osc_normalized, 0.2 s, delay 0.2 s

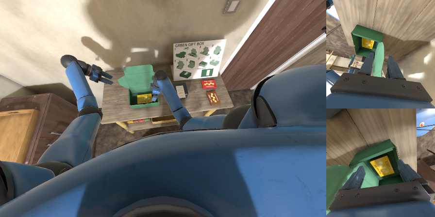R 516 -71 911, 11 21 -97, -93 37 -2, 94. L 644 205 1019, -2 -56 -83, 100 -1 -2, 40. Base. Head -16 67. Camera 87 -16 1635, 37 -11 -92, -28 -96 0

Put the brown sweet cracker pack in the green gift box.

[-0.129, -0.331, 0.020, 0.023, -0.040, -0.232, -0.99, 0.000, 0.000, 0.000, 0.000, 0.000, 0.000, 0.15, 0.000, 0.000, 0.000, 0.000, 0.000]
